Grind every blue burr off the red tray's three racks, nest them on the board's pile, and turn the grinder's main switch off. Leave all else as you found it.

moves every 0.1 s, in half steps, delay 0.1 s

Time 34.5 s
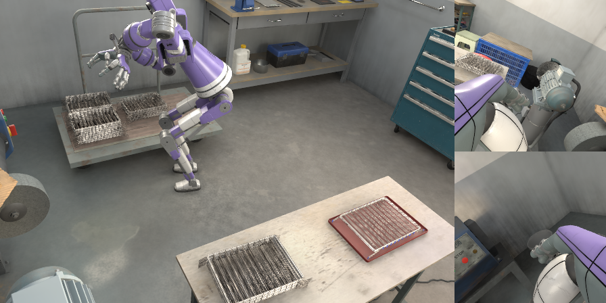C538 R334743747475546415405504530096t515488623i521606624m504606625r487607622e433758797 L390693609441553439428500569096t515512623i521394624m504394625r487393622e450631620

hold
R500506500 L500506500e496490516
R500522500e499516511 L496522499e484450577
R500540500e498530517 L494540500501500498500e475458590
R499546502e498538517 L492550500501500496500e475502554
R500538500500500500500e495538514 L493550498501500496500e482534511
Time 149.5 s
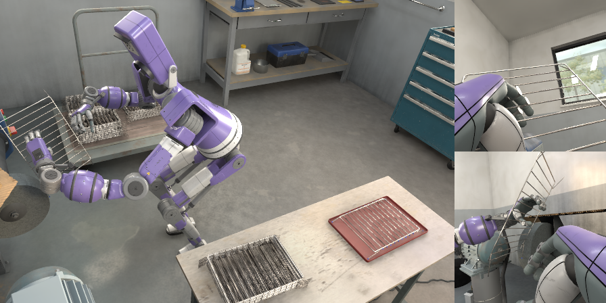C538 R364751593542561433450454426036t515521624i521572626m504572625r488573622e419751673 L344725532472538588551584481052t514487623i521416624m504425624r488423620e439742495

L482452501495504504500
L481474497497504503500
L487492497497504503500
L496498499r500500501
L500500500497502503500i499526497r500498501
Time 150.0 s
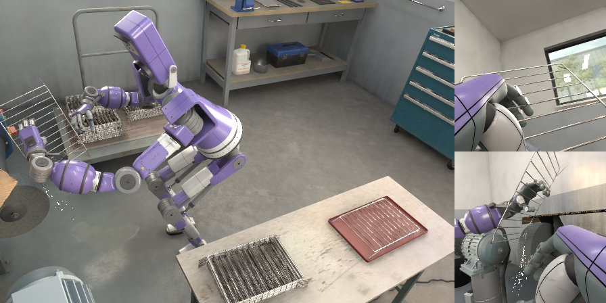C538 R364751593542561433450454426036t515521624i521572626m504572625r488573622e419751673 L341715533474541588548584475052t517487624i521415624m504425624r488425620e432734494

L502500499
Lt499465493r500502500
Lr500504499
L507496504
L518492514t498465493i501528497r501500500
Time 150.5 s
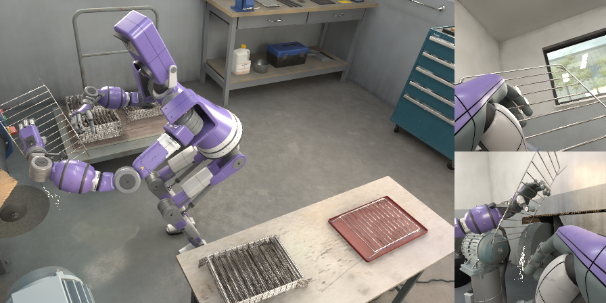C538 R365751593542561433450454426036t515521624i521572626m504572625r488573622e419751673 L341715533474541587548584474052t517487624i520415624m504425624r487424621e432734494

L531492521
L540496526i500528496r500503500
L555508520499502498500
L572520507496504493500t504465493
L583536484494508487500e568524469
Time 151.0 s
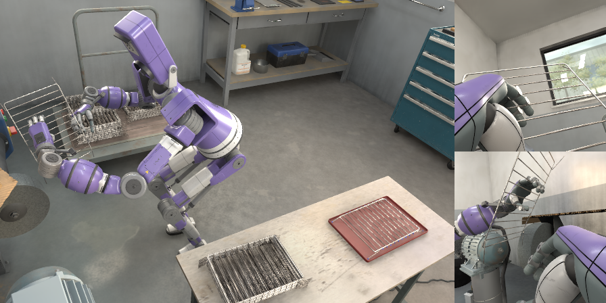C538 R364751593542561433450454426036t515521624i521572626m504572625r488573622e419751673 L349714538475542587547584473052t513487623i521416624m505425624r488422621e439739491

L580546457491510484500
L573552443491512482500
L572554437490512480500
L574552436490512480500t505465493
L574552436491512482500
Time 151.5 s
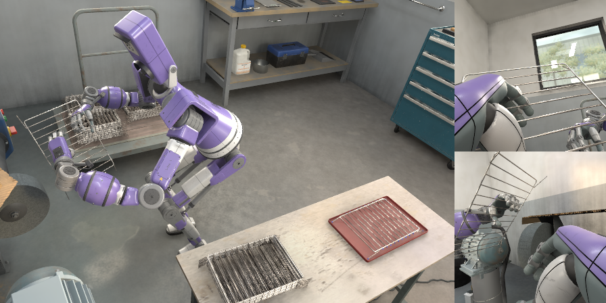C538 R364751593542561433450454426036t515521624i521572626m504572625r488573622e419751673 L370726528488551585556574463052t514487623i521416624m505425624r488423621e457742482

L570550439491512482500
L565548443493510481500
L553540452494508485500
L540530464495508489500
L523518479
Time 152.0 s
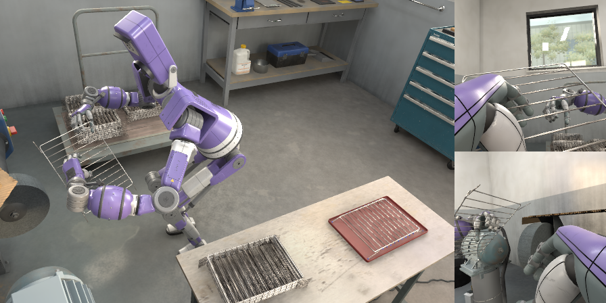C538 R365751593542561433450454426036t515521624i521572626m504572625r488573622e419751673 L388739514504557582563562454052t515487624i521416624m505425624r488423621e470739475

L510508491497502497500
hold
hold
hold
hold
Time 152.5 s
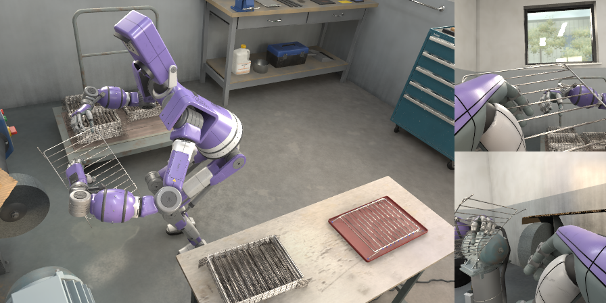C538 R364751593542561433450454426036t515521624i521572626m504572625r488573622e419751673 L391742511507559581564559451052t515487624i521416624m505425624r488423621e471738474

hold
hold
hold
Lr500504499
hold
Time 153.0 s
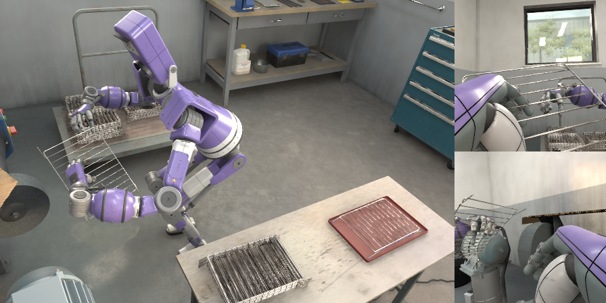C538 R364751593542561433450454426036t515521624i521572626m504572625r488573622e419751673 L391742511507559581564559451052t515487624i521416624m505425624r488423621e471738474

hold
hold
hold
hold
Lt504465493r500502501
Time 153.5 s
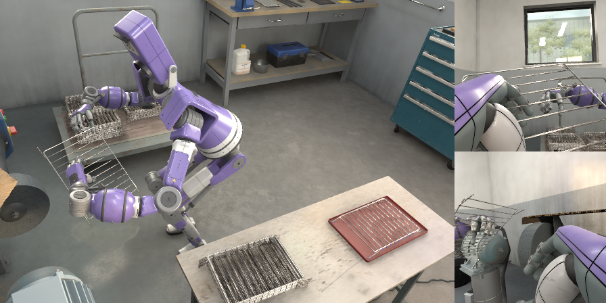C538 R364751593542561433450454426036t515521624i521572626m504572625r488573622e419751673 L391742511507559581564559451052t515487624i521416624m505425624r488424620e471738474

hold
hold
hold
hold
hold
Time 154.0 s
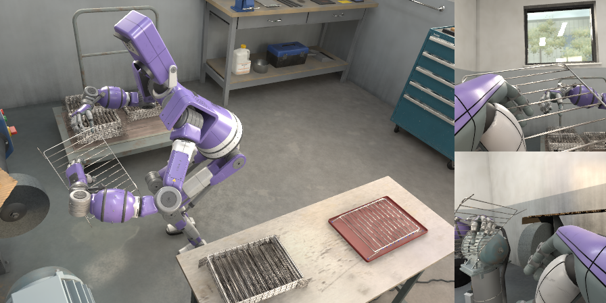C538 R364751593542561433450454426036t515521624i521572626m504572625r488573622e419751673 L391742511507559581564559451052t516487624i521416624m505425624r488423621e471738474

hold
hold
hold
hold
hold
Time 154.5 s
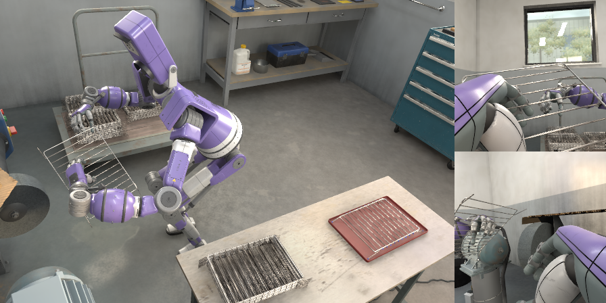C538 R364751593542561433450454426036t515521624i521572626m504572625r488573622e419751673 L391742511507559581564559451052t516487624i521416624m505425624r488423621e471738474

hold
hold
hold
hold
hold
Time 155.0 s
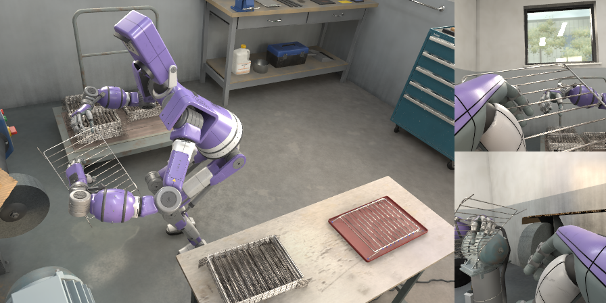C538 R364751593542561433450454426036t515521624i521572626m504572625r488573622e419751673 L391742511507559581564559451052t516487624i521416624m505425624r488423621e471738474

hold
hold
hold
hold
hold
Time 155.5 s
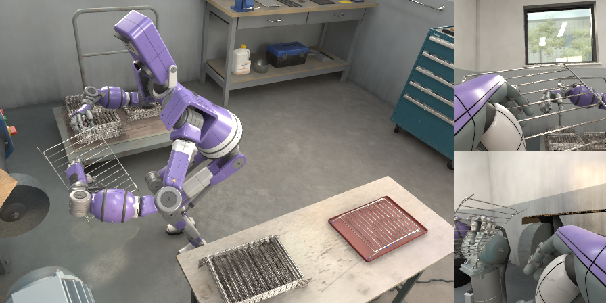C538 R364751593542561433450454426036t515521624i521572626m504572625r488573622e419751673 L391742511507559581564559451052t516487624i521416624m505425624r488423621e471738474

hold
hold
hold
Lt502465493m499501500r501504499
hold
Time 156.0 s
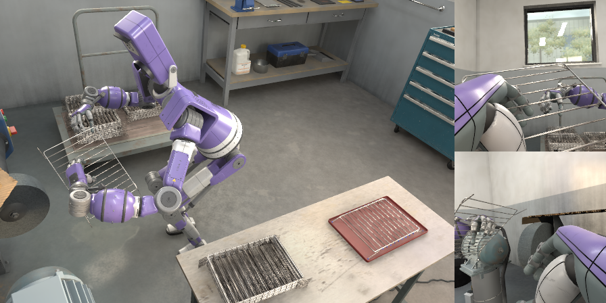C538 R364751593542561433450454426036t515521624i521572626m504572625r488573622e419751673 L391742511507559581564559451052t516487624i521416624m505425624r488423621e471738474

hold
hold
hold
hold
hold
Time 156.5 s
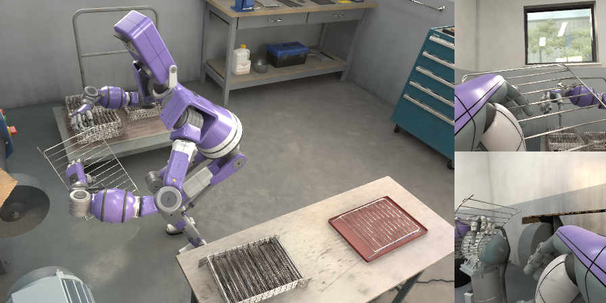C538 R364751593542561433450454426036t515521624i521572626m504572625r488573622e419751673 L391742511507559581564559451052t515487624i521416624m504425624r488424620e471738474

hold
hold
hold
hold
hold
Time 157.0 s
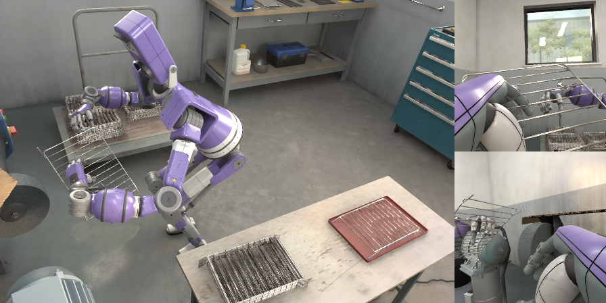C538 R364751593542561433450454426036t515521624i521572626m504572625r488573622e419751673 L391742511507559581564559451052t515487624i521416624m504425624r488424620e471738474

hold
hold
hold
hold
hold
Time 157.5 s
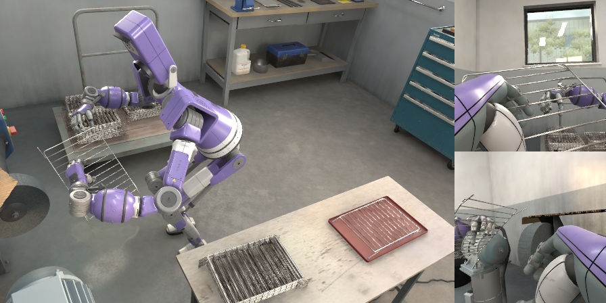C538 R364751593542561433450454426036t515521624i521572626m504572625r488573622e419751673 L391742511507559581564559451052t515487624i521416624m504425624r488424620e471738474

hold
hold
hold
hold
hold
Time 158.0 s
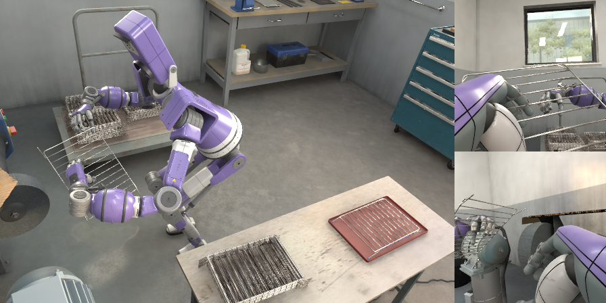C538 R364751593542561433450454426036t515521624i521572626m504572625r488573622e419751673 L391742511507559581564559451052t515487624i521416624m504425624r488424620e471738474

hold
hold
hold
hold
hold
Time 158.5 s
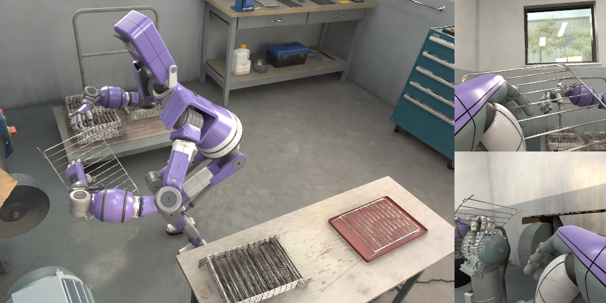C538 R364751593542561433450454426036t515521624i521572626m504572625r488573622e419751673 L391742511507559581564559451052t515487624i521416624m504425624r488424620e471738474

hold
hold
hold
hold
hold
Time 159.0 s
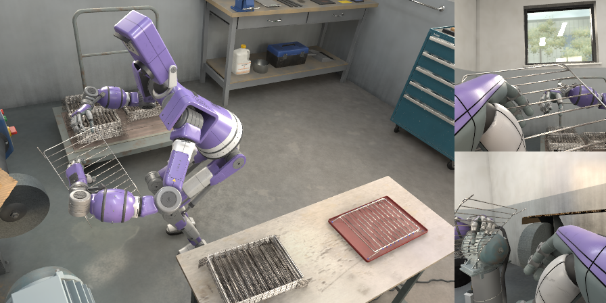C538 R364751593542561433450454426036t515521624i521572626m504572625r488573622e419751673 L391742511507559581564559451052t515487624i521416624m504425624r488424620e471738474

Lt504465493i498528496m501502500r499502500
hold
hold
hold
hold
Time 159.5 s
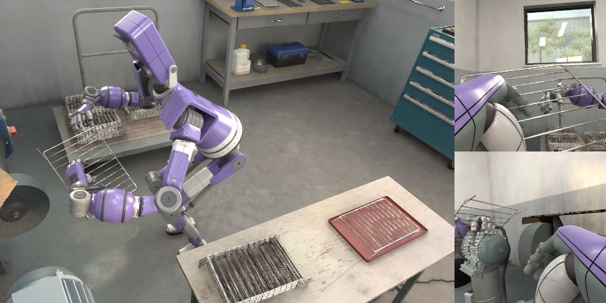C538 R364751593542561433450454426036t515521624i521572626m504572625r488573622e419751673 L391742511507559581564559451052t516487624i519416624m504425624r487424620e471738474

hold
hold
hold
hold
hold
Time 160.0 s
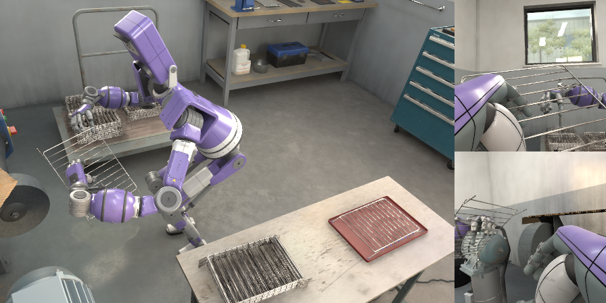C538 R364751593542561433450454426036t515521624i521572626m504572625r488573622e419751673 L391742511507559581564559451052t516487624i519416624m504425624r487424620e471738474

Lt502465493
hold
hold
hold
hold
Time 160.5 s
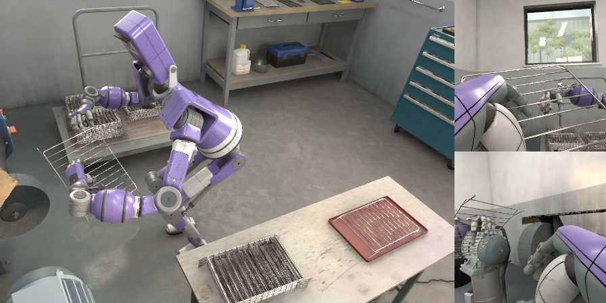C538 R364751593542561433450454426036t515521624i521572626m504572625r488573622e419751673 L391742511507559581564559451052t515487624i519416624m504425624r487424620e471738474

hold
hold
hold
hold
hold
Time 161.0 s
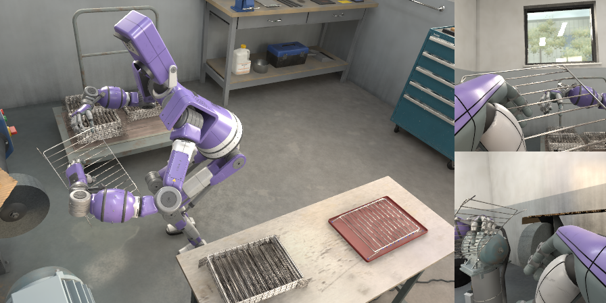C538 R364751593542561433450454426036t515521624i521572626m504572625r488573622e419751673 L391742511507559581564559451052t515487624i519416624m504425624r487424620e471738474

hold
hold
hold
hold
hold
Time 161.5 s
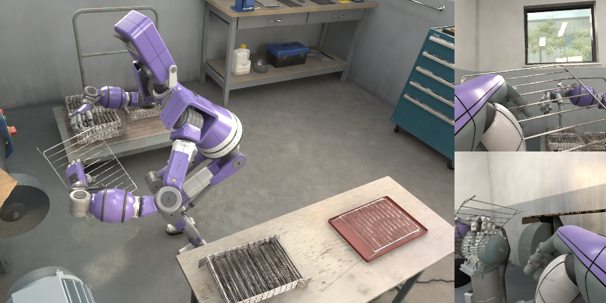C538 R364751593542561433450454426036t515521624i521572626m504572625r488573622e419751673 L391742511507559581564559451052t515487624i519416624m504425624r487424620e471738474

hold
hold
hold
Lt501465493i501528497
hold
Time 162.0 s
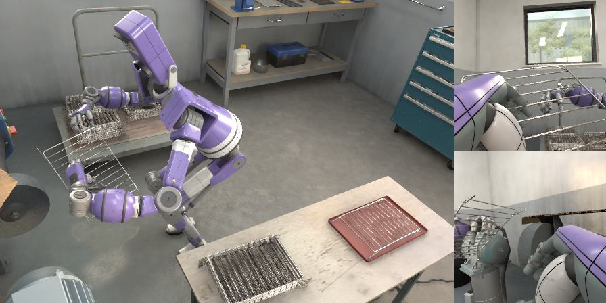C538 R364751593542561433450454426036t515521624i521572626m504572625r488573622e419751673 L391742511507559581564559451052t515487624i519416624m504425624r487424620e471738474

hold
hold
hold
hold
Lt504465493r500504500
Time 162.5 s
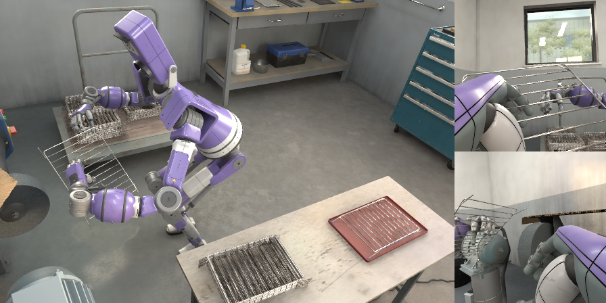C538 R364751593542561433450454426036t515521624i521572626m504572625r488573622e419751673 L391742511507559581564559451052t514487623i521415624m504425624r487424620e471738474

hold
hold
hold
hold
hold
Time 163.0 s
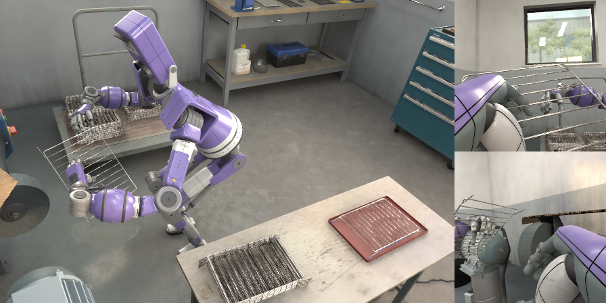C538 R364751593542561433450454426036t515521624i521572626m504572625r488573622e419751673 L391742511507559581564559451052t515487624i521415624m504425624r487424620e471738474

hold
hold
hold
hold
Lt504465493m500502499r500502500
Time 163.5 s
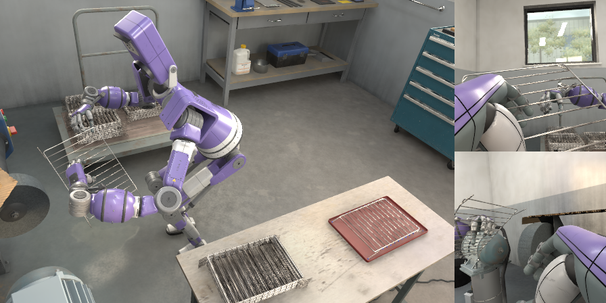C538 R364751593542561433450454426036t515521624i521572626m504572625r488573622e419751673 L391742511507559581564559451052t515487624i521415624m504425624r487424620e471738474

hold
hold
hold
hold
hold
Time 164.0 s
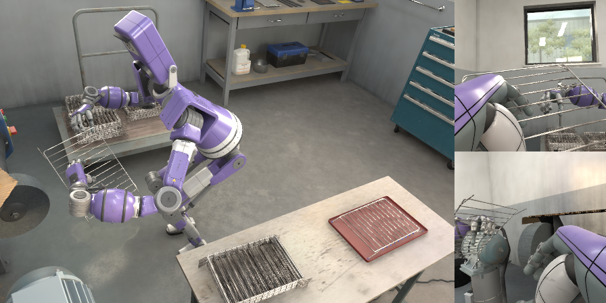C538 R364751593542561433450454426036t515521624i521572626m504572625r488573622e419751673 L391742511507559581564559451052t515487624i521415624m504426623r487424620e471738474

hold
hold
hold
hold
hold
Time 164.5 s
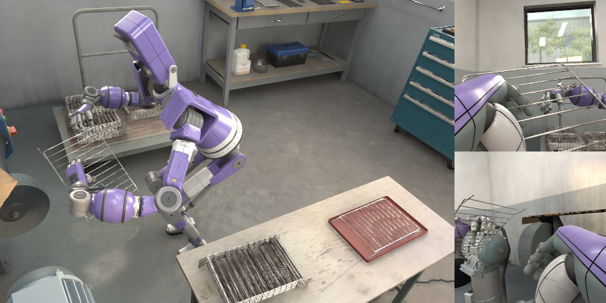C538 R364751593542561433450454426036t515521624i521572626m504572625r488573622e419751673 L391742511507559581564559451052t515487624i521415624m504426623r487424620e471738474

hold
hold
hold
hold
hold
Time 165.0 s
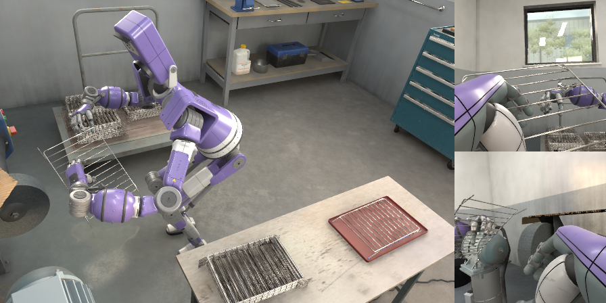C538 R364751593542561433450454426036t515521624i521572626m504572625r488573622e419751673 L391742511507559581564559451052t515487624i521415624m504426623r487424620e471738474

hold
hold
hold
hold
hold
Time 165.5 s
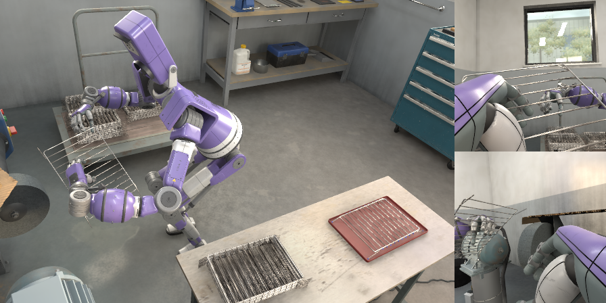C538 R364751593542561433450454426036t515521624i521572626m504572625r488573622e419751673 L391742511507559581564559451052t515487624i521415624m504426623r487424620e471738474

hold
hold
hold
hold
hold
